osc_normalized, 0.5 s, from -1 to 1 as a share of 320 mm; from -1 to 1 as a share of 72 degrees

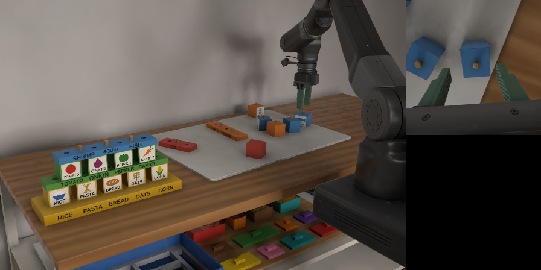R 648 -321 91, 0 0 -100, 40 -92 -1, 60. Base. Camera -518 902 541, 79 -52 -33, -55 -83 1

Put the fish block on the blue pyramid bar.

[0.003, -0.005, -0.030, -0.005, -0.002, -0.007, -0.10, 0.000, 0.000, 0.000]
